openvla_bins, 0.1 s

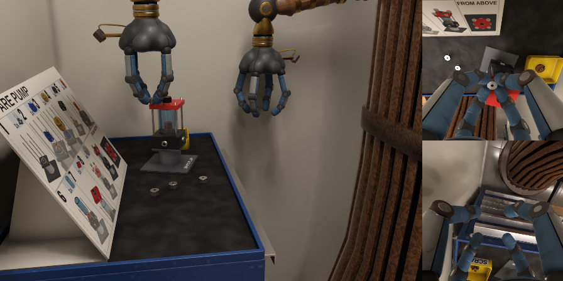R 149 -96 1190, 2 95 31, -43 28 -86, 62, tips 0 -40 179, 41 0 179, -1 41 178, -40 0 179. L -145 -109 968, 2 95 31, -78 -18 60, 17, tips 0 18 178, 19 0 180, 0 -19 179, -18 0 179. Base. Camera 382, -2 -95 -31

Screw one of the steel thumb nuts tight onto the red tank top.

128 128 128 128 128 128 81 128 128 128 128 128 128 128 128 128 128 128 128 128 127 127 127 92 116 25 128 129 129 128 128 128 128 127 128 128 128 129 128 128 128
